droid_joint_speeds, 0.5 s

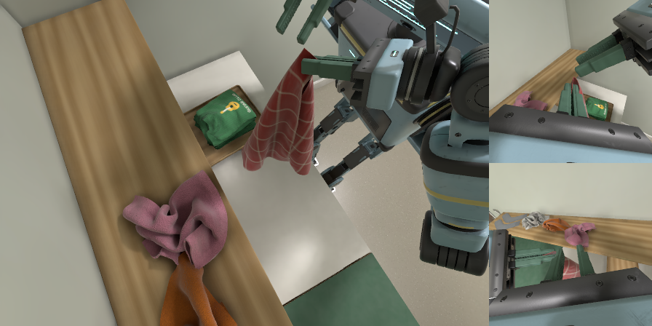R joints 163 17 -80 83 -85 75 49, 459 30 738, 76 43 -49, 49 -87 -1, 25. L joints 129 33 -41 99 -89 80 3, 455 83 716, 57 -74 -36, -82 -47 -33, 2. Torso joints 452. Base. Camera 667 285 1044, -16 -31 -94, -90 45 0

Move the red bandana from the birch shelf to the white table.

[-0.18, 0.12, 0.31, 0.02, -0.21, 0.33, -0.05, 0.78, 0.22, -0.11, -0.11, -0.29, 0.24, 0.43, -0.02, 1.00, -0.004, 0.000, 0.000, 0.000]
